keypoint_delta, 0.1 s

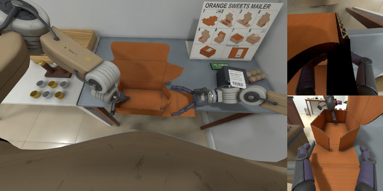R 159 487 222, -94 34 6, 7 0 100, 126, tips 0 -76 145, 0 77 145. L -129 534 250, 1 94 34, -100 -1 6, 4, tips 0 13 129, 0 -8 129. Base. Head 3 63. Camera 1336, 0 89 45, 100 0 0

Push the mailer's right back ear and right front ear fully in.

R500500500t500502501i500497502 L499506499506499504497498504t500494497i500510495
